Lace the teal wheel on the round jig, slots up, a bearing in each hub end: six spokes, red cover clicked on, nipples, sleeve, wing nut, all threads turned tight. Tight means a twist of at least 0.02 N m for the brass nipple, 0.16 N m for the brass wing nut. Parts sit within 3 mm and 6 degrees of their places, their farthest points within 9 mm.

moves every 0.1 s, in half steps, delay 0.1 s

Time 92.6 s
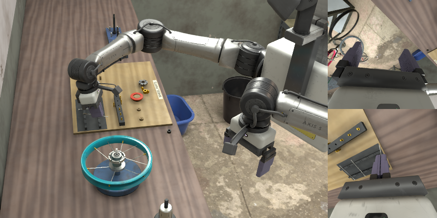C537 R455725534520598497485500401000e495678600 L557677436500600500436500577094e635645412

R541448388504546511500
R541450386504546511500
R541450388504544511500
R544452390506544511500e505458411
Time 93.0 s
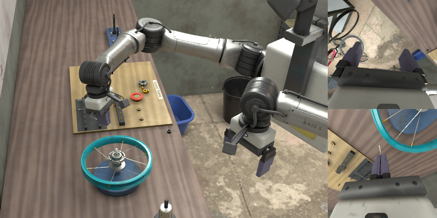C537 R464714511510599495454500411000e494671585 L557677436500600500436500577094e635645412

R542456392506546509500e510456404
R542464392508548509500
R539486399508546509500
R537510407510546508500
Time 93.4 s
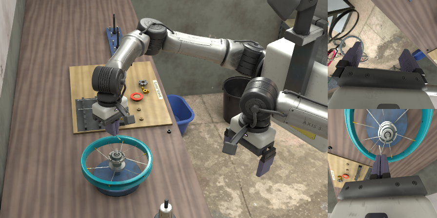C537 R473706488502600499428501431000e497664564 L557677436500600500436500577094e635645412

R530530425510542508500
R525540440509536506500
R518538458507528505500
R512530469505520503500
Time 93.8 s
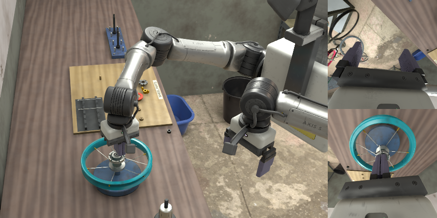C537 R479713473497600507410501456000e501666549 L557677436500600500436500577094e635645412

R507518482500512502500
R502508491
R500502500500502500500
hold
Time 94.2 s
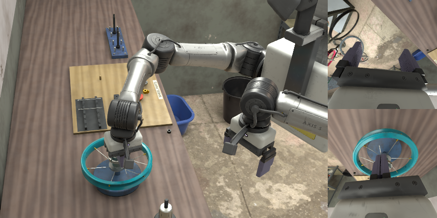C537 R480715470497600507408500461000e501667546 L557677436500600500436500577094e635645412

R500500500
hold
hold
R500506500
R500512500
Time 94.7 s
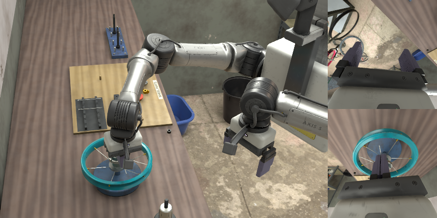C537 R480716470497600508408500461000e501667546 L557677436500600500436500577094e635645412

R502522500
R502528500498498500500
R502532500
R502528498
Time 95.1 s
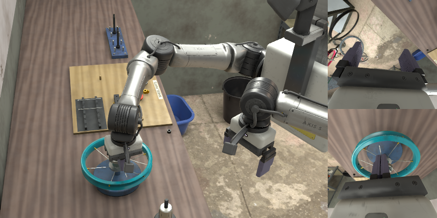C537 R480721470497600507408500461000e501670546 L557677436500600500436500577094e635645412

R503520493498500500500
R504512491498500498500
R504508491493500497500
R504506491491500496500
